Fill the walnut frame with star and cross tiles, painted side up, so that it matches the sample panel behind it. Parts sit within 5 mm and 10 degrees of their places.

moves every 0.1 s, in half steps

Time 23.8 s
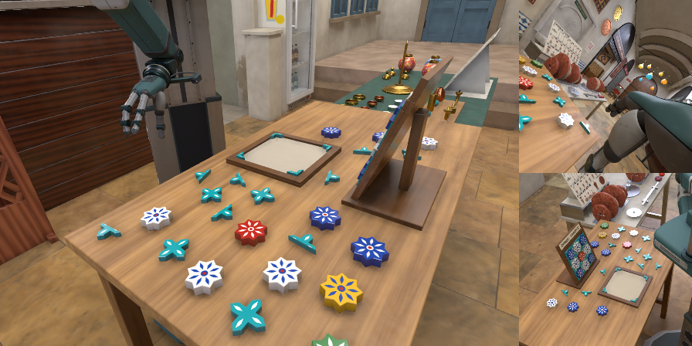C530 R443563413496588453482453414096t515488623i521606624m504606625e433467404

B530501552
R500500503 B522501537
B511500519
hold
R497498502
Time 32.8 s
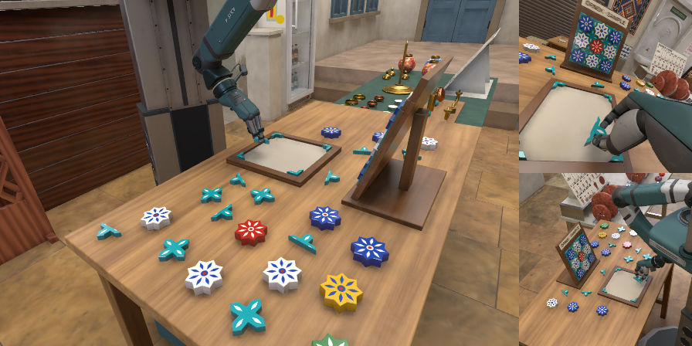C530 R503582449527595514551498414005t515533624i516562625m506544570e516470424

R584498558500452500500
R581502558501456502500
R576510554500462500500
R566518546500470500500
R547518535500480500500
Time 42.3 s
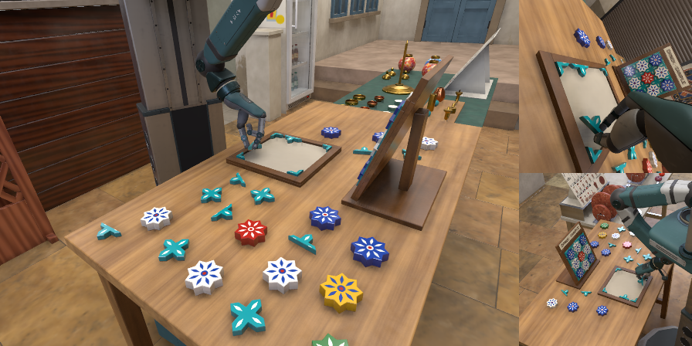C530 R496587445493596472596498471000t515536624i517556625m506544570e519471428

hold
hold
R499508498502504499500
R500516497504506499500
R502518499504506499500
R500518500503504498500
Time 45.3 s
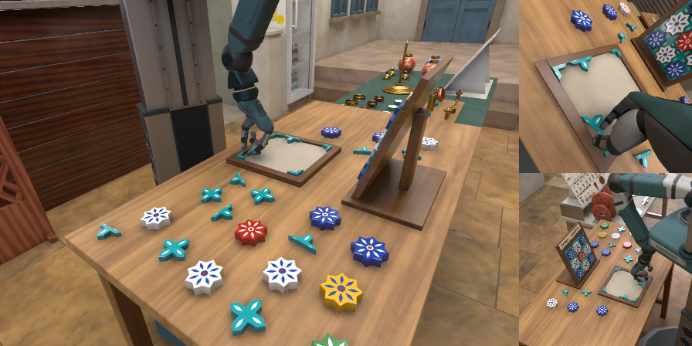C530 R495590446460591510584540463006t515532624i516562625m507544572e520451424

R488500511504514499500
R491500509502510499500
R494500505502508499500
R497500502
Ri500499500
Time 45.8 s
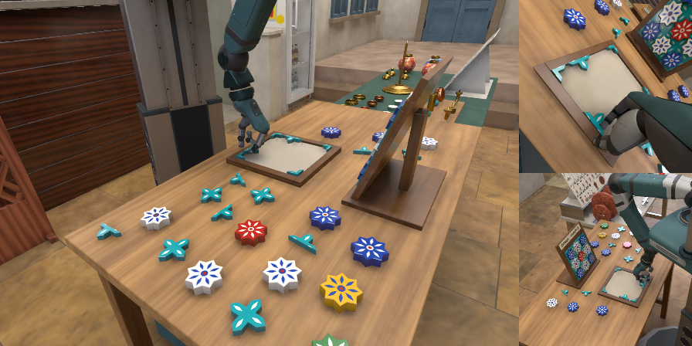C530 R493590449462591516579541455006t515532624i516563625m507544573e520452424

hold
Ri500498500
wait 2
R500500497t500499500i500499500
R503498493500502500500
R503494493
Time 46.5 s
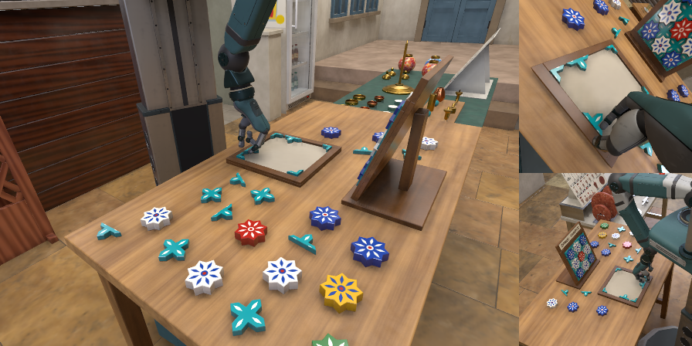C530 R493590448462591516579541454006t515531624i516562626m507544573e519452424

R502488496
R502480499i500501500m500500501
R499472498500502500500
R493464493499508498500
R485462486500516497500
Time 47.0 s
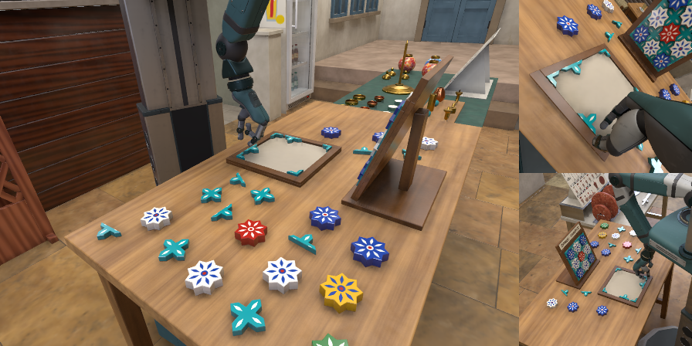C530 R493584447463591517578540452007t515531624i516563626m507544574e518446422

R478472476499528496500
R468484466499540496500
R459494460498546494500
R454498457497550492500
R452500453497550492500
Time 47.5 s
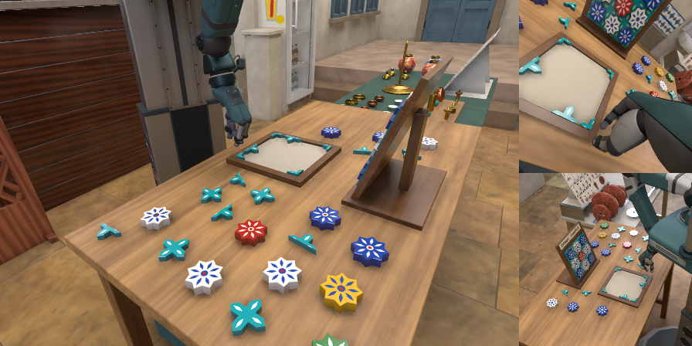C530 R484580438478593528554535424007t515531624i516563626m507544574e503443408

R450500455495550494500
R450500455495546494500
R451500456494544495500
R453500455494542495500
R451500456494538495500
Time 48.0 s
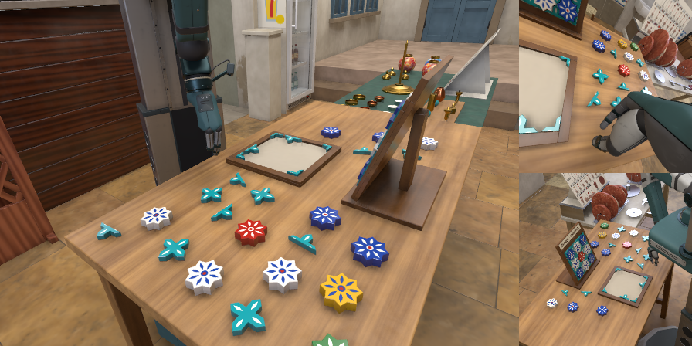C530 R473580427496596529520529407007t515531624i516563626m507544574e479444396

R451500456492536496500
R452500458492534496500
R452500458492532496500
R452500458492530496500
R454500460493528497500
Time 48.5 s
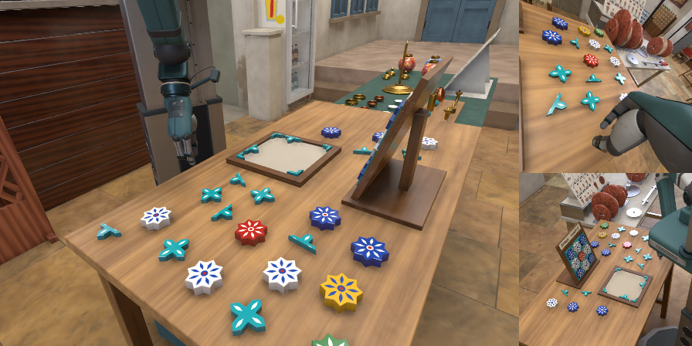C530 R461580415508597522492523403007t515531624i516563626m507544574e459443393

R454498460493526497500
R454498460492524499500
R454500460492522499500
R455500461492522499500
R456500460492520499500
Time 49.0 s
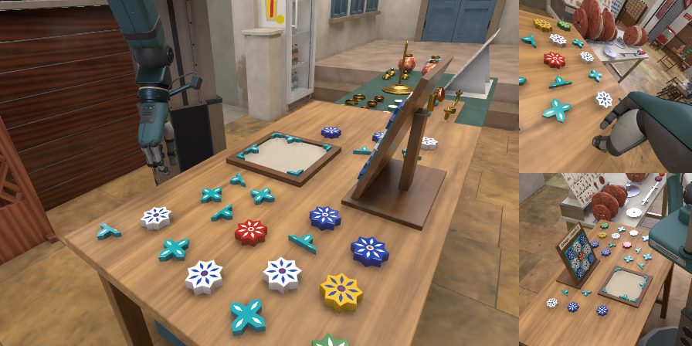C530 R450580404514598513472516405007t515531624i516563626m507544574e444442393

R456500460490518500500
R455500458490518500500
R455500458492516499500
R456500460493516500500
R458500462493514500500
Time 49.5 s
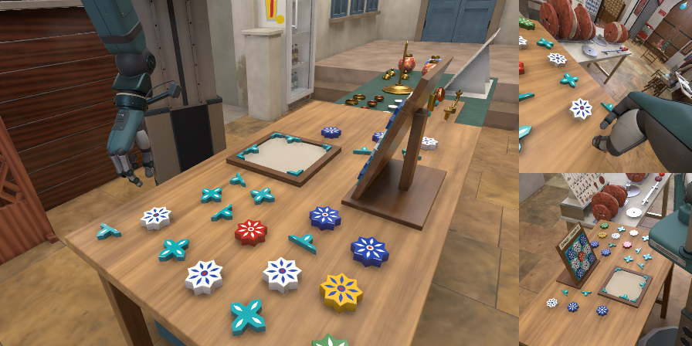C530 R439580392516599503458510410007t515531624i516563626m507544574e434441395

R456498460490514500500
R456498460490514500500
R456500460491512501500
R456500460491512501500
R458500462493510500500
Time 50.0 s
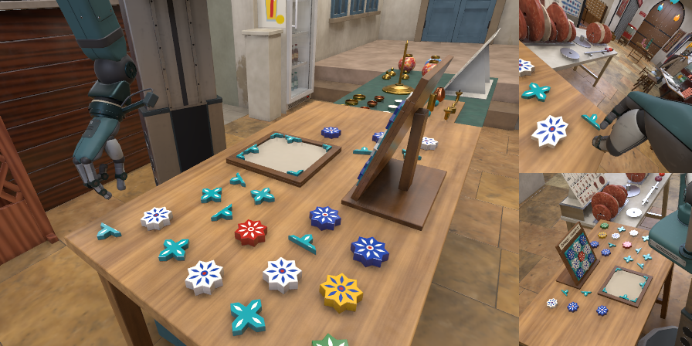C530 R428580381516598493447503415007t515531624i516563626m507544574e427441397

R460500465493510500500
R465500469493508500500
R474506477494506502500
R484510484
R493508493
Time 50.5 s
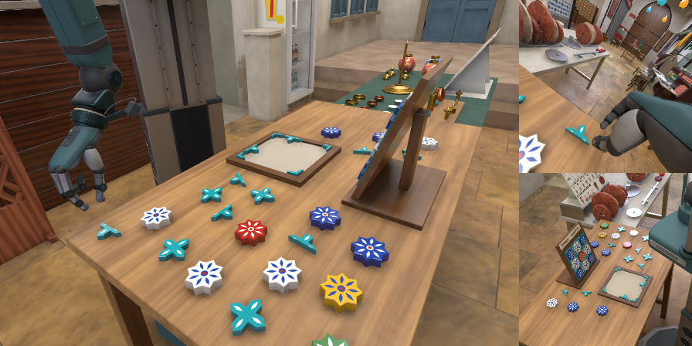C530 R421581374515598488443499418007t515531624i516563626m507544574e424442398

hold
hold
hold
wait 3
R505512496
R510522493500498500500
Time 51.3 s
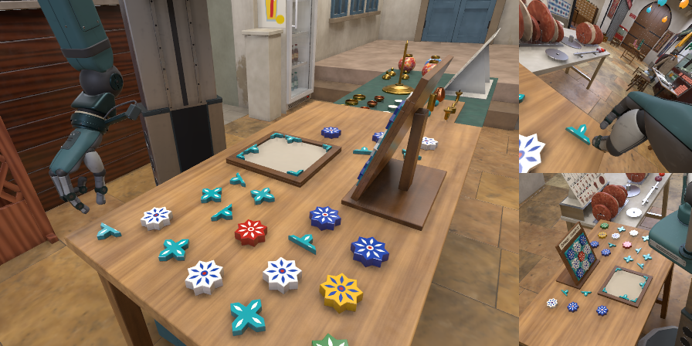C530 R421583374515598488443499418007t515531624i516563626m507544574e424444398

R511530492500496500500
R511532492
R506530495500498500500
R503528498
R502524499
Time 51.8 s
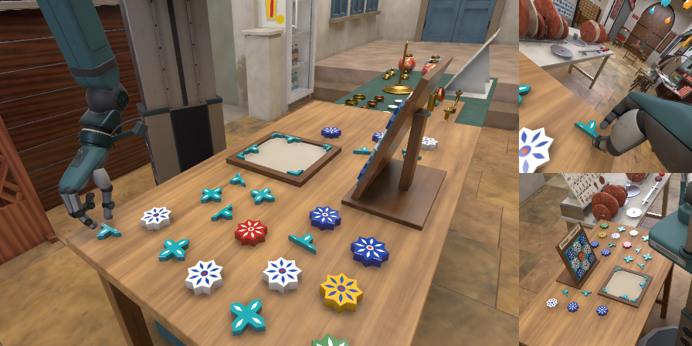C530 R423591372515598489445499416007t515531624i516563626m507544574e425452397

R501520502
R500514500
R500510500
hold
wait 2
Rt500505500i500494500
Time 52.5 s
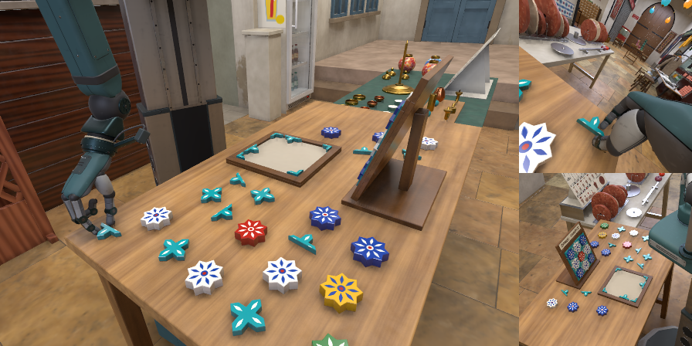C530 R423594372515598488445499416007t515531624i516563626m507544574e426455398

hold
Rt500505500i500494500
Rt500505500i501493500
Rt500505500i501494500
Rt500501500i501497499
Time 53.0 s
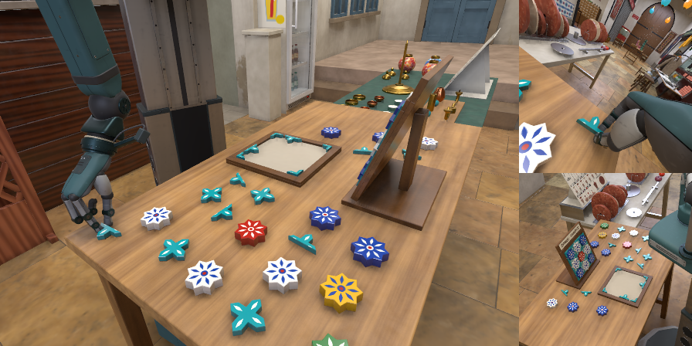C530 R423594372515598488445499416000t515536625i516557627m507544574e426455398

Rt501503499i501495498m500500498
Rt500503498i500496498m500500497
R500500500501496502500i500498498
R500500500503490508500i500499499m500500497
R502500499508478514500
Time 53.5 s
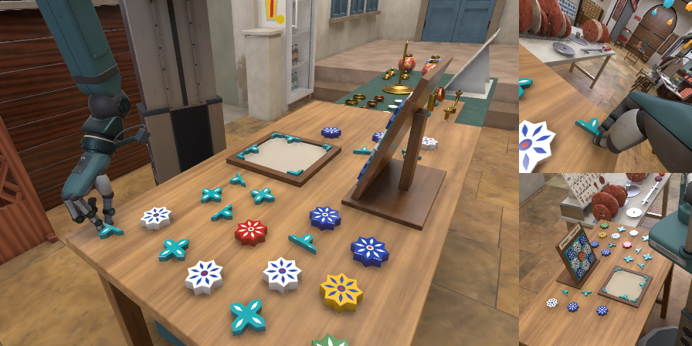C530 R423594372513599490448498415000t515534625i516553626m507544571e426455398

R505500496511466522500
R506500498513458528500
R506500498509456530500
R506502498507462527500
R504502499504472519500
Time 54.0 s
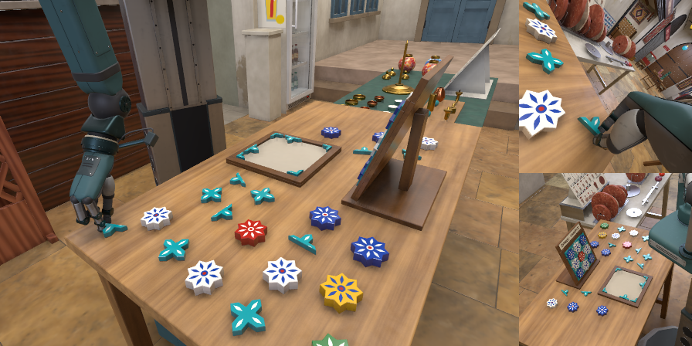C530 R424594372493600499478498402000t515534625i516553626m507544570e428453397

R503494500503484510500
R503480500
R506466505501498502500
R513460515500498500500
R527462527500496500500t502506499i500500499
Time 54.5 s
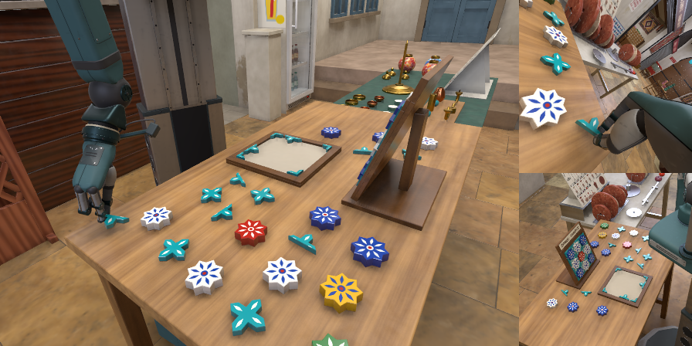C530 R425587374486599500489498401000t515534625i516553626m507544570e430447396

R542466541500492500500
R554476555500490500500
R564490565502488499500
R568498570500486497500
R570500570499484498500
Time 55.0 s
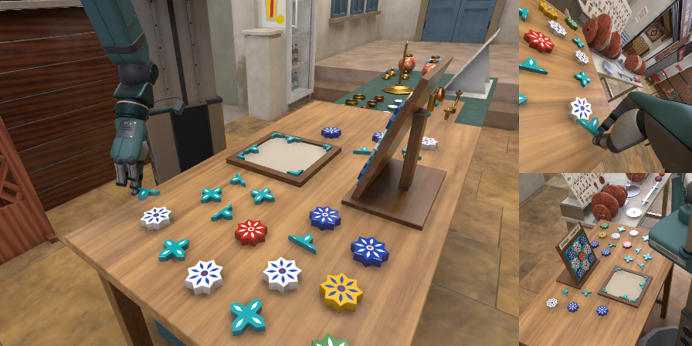C530 R439582388487599498499498400000t515534625i516553626m507544570e438445394

R571502572499482498500
R571502572502480499500
R571500572502478499500
R571500572500476497500
R571502572500472497500
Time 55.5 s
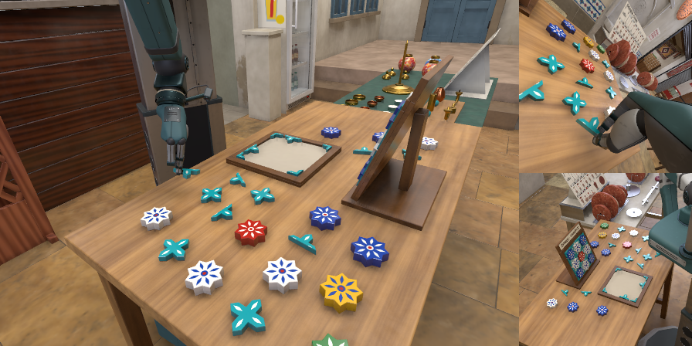C530 R458582408488599496518498402000t515534625i516553626m507544570e456453393

R571502572502468499500
R570500570500466500500
R571500572500462497500
R573500573500458497500
R573500573500454497500
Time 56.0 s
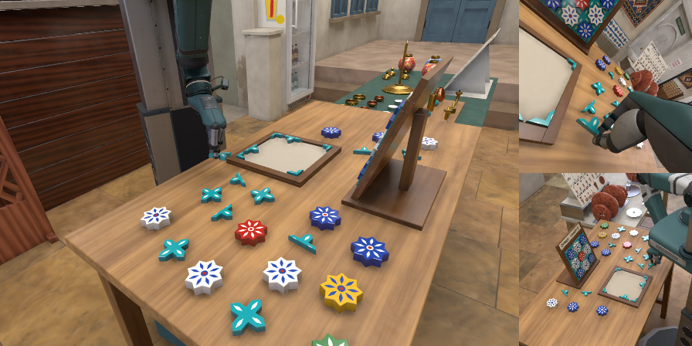C530 R476582426491599493549498413000t516534625i516553626m507544570e484463399

R570502573500452497500
R570502573502450499500
R570500573502448499500
R570498573502448499500
R568506570502450499500
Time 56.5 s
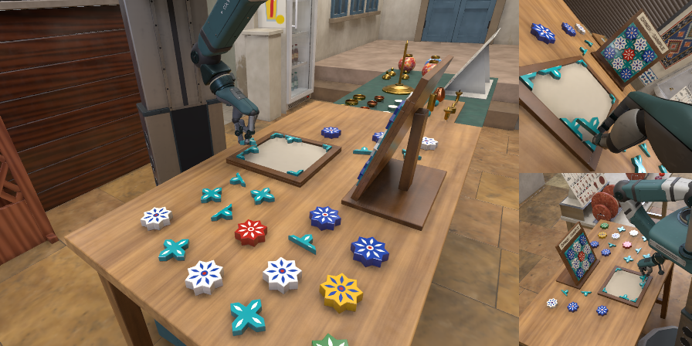C530 R494582445495599490583498445000t516534625i516553626m507544570e516466422

R561516564502456499500
R550520553502466499500
R535518539502476499500
R522512524502486499500
hold
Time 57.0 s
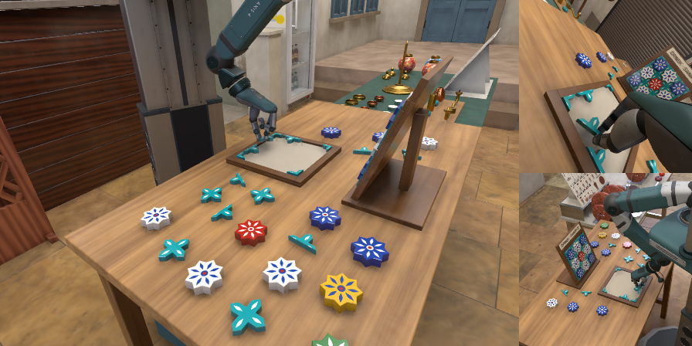C530 R505587457499600490595498470000t516534625i516553626m507544570e529467443

hold
hold
hold
hold
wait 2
R502508499
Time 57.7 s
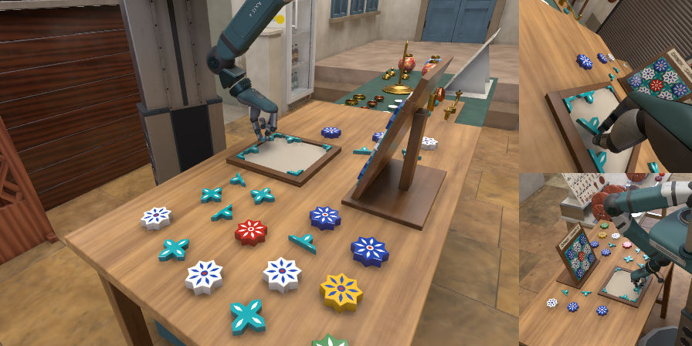C530 R506587457499600491595498470000t516534625i516553626m507544570e530467444

R503516498
R503520498
R502518499
R502514499
R500510500
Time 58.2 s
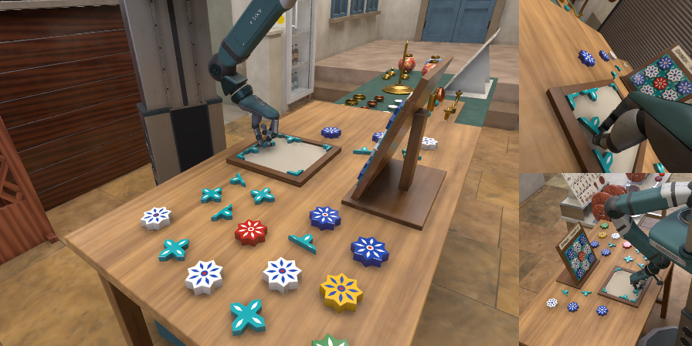C530 R506591457499600490595498470000t516534625i516553626m507544570e529470444

hold
R500502500
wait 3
Rt500503499
Rt500501500
Rt500498500i500502501
Rt500496500i499505501
Rt500493500i498513501m500500501
Rt500494499i498516500m500500503
Rt500494499i499510499m500500504
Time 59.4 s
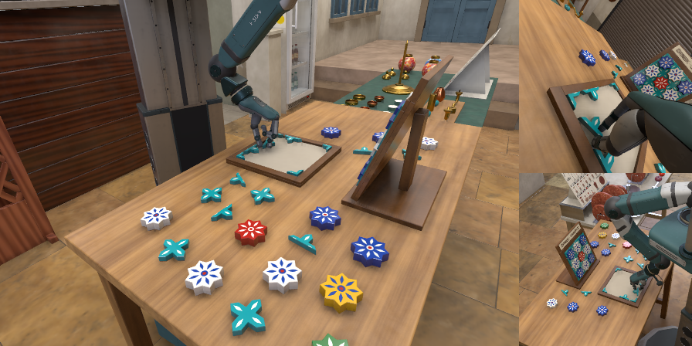C530 R506592457499600491595498470008t515528625i515560628m507544571e529470444

Rt500497499i500504498
Ri500499499
Rt500499500
Ri500498500
hold
Rt500500501m500500501
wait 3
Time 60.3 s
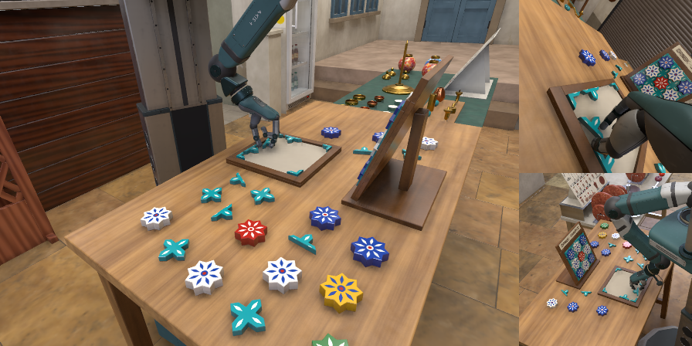C530 R506592457499600491595498470010t515528624i515562626m507544574e529470444

R502498499507500513500
R508496497515500534500t500500501
R511494495523500550500t500501500
R509494496527504555500t500504500
R503494500522508541500
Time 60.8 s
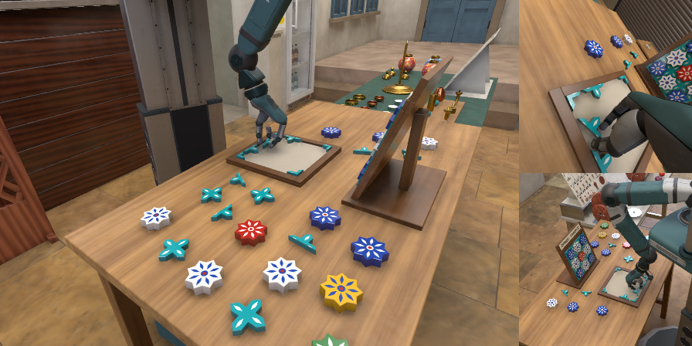C530 R507591457474596502592526471009t515528625i515561625m507544574e531453443

R493494507512512521500i500502500
R487498512506514505500i500501500
R483500514504518499500
R483500514504518499500
R487500512503514498500
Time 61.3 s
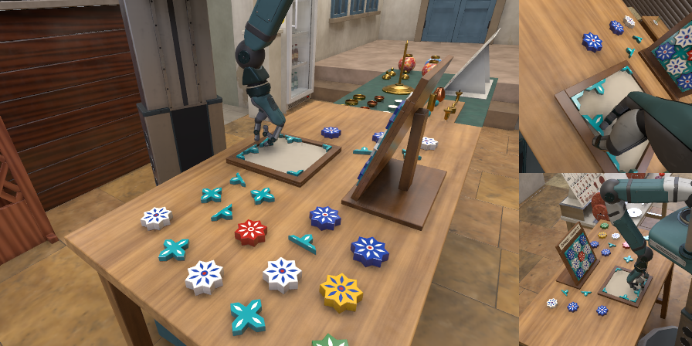C530 R504590460463591517583541462007t515531625i515562625m507544575e532450443

R489500508502510499500
R492500506502506499500
hold
R498500501500502500500i500499500
R498500501
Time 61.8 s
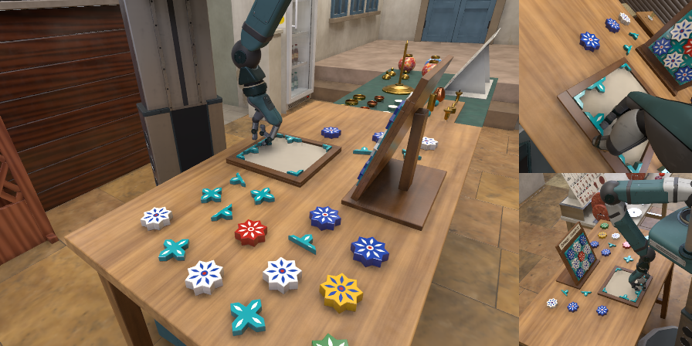C530 R502590462465591520582540459007t515531625i515563626m507544575e532452444

hold
hold
hold
R502500496t500494500i500504500
R503498493500502500500i500505499
R504494495i500506499
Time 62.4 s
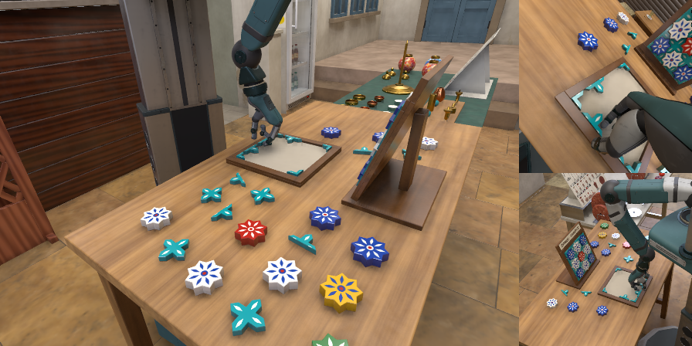C530 R502590461465591520581540457013t515527625i515566625m507544575e532451443

R502488496500502500500i500503500
R502480499
R500472497
R499464486499504498500i500499500
R502462469496512495500
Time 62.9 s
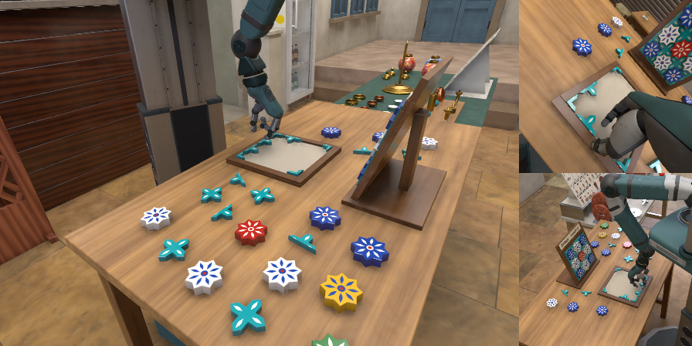C530 R503583459467592521580539455015t515526625i515568625m507544575e531445441

R506470446493520490500
R509484427491524487500
R511494409488528484500
R512498397486528483500
R510498394483526483500
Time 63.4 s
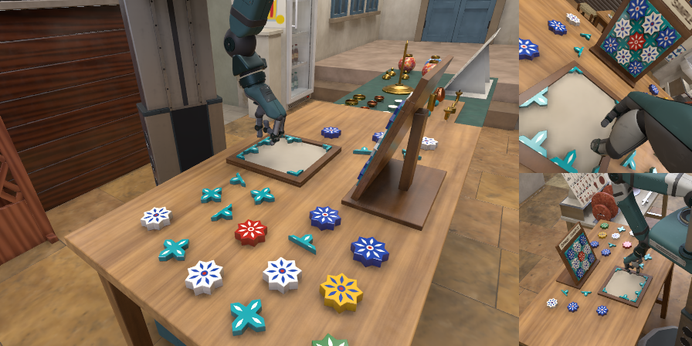C530 R507580437484597517571524434015t515525625i515568625m507544575e519440424

R510500394483524483500
R510500394481522484500
R512500393481520484500
R511500396479516485500
R512500397479514485500
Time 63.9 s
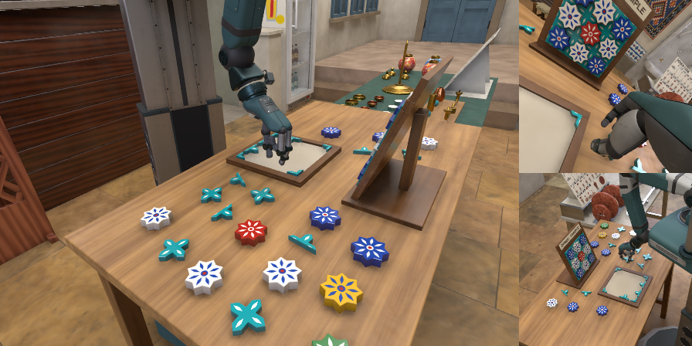C530 R511580409500600502560502420015t515525625i515568625m507544574e506441411

R514500396481514487500
R514498396479512488500
R512500397479510488500
R512500397479510488500
R514500396479510488500
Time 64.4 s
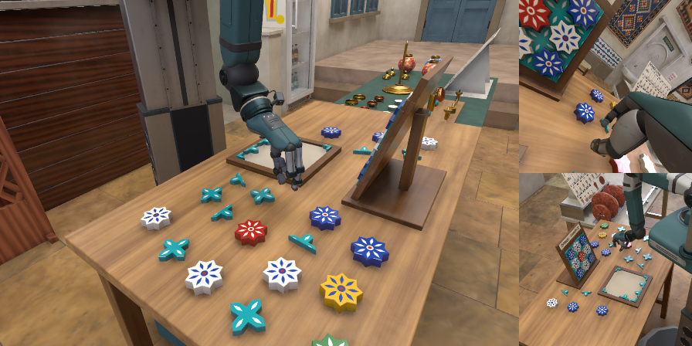C530 R516580383509598485550482415015t515525625i515568625m507544574e498445405

R513500399477508489500
R512502407480506490500
R511502420481506491500
R508502440485504493500
R505504462492502496500
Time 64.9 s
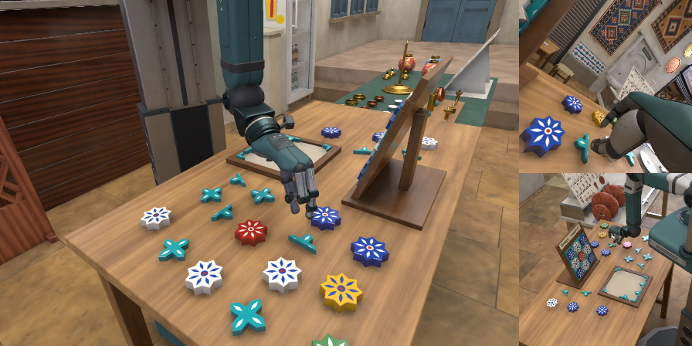C530 R520580359517593468543464417015t515525625i515568625m507544574e493453402

R502504482496502498500
R498502494
R499500498
hold
hold
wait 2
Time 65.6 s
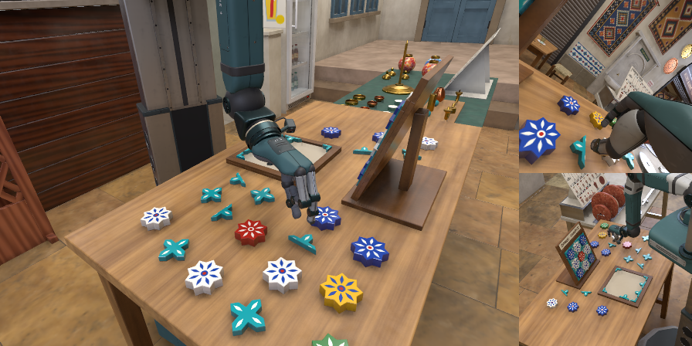C530 R520580357517593467542463417015t515525625i515568625m507544574e492454402

R502510503
R506522505500498500500
R506534505
R504540502
R501536502
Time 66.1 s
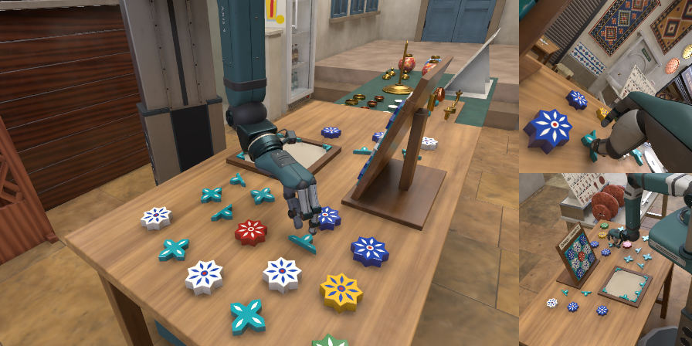C530 R521588358517593467543463418015t515525625i515568625m507544574e493461403

R500530500
R499520496
R497510492
R496504491500502500500
R492500489
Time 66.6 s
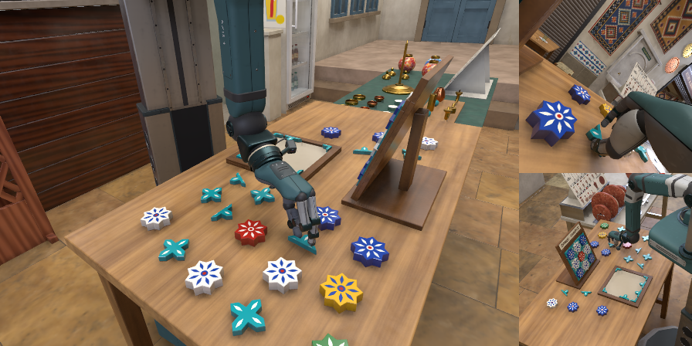C530 R520592357517593467542463417015t515525625i515568625m507544574e492466404

R488500484500504500500
R485498479499504498500
R487500475499504498500
R490500473500504500500
R492500479
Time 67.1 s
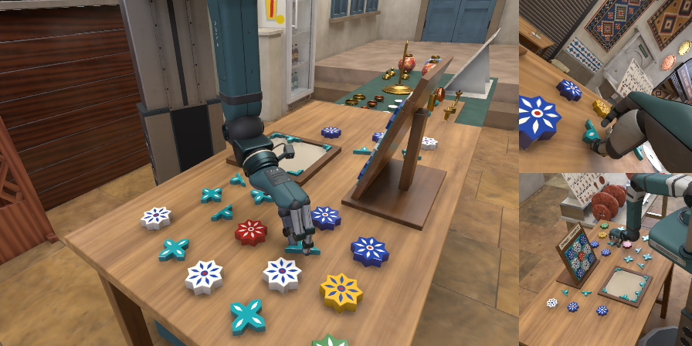C530 R517592351516593466539463416015t515525625i515568625m507544574e489466402

R495498486500502500500
R496494495
R497486502
R496476505
R498468501
